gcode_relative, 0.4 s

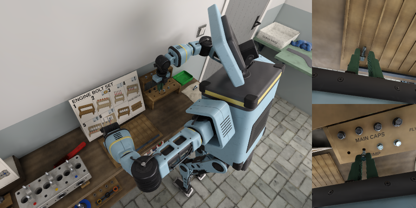R 459 73 148, -1 1 -100, -10 -99 0, 11. L 349 532 40, 0 -1 -100, -10 -99 1, 18. Base. Camera -86 753 1002, 42 -50 -76, -71 -70 7

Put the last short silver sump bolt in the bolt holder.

T1 G91 G1 X1.2 Y-0.7 Z-16.3 A0.0 B0.0 C0.0 S0.0
T2 G91 G1 X0.1 Y0.2 Z-14.7 A0.0 B0.0 C-0.4 S18.4
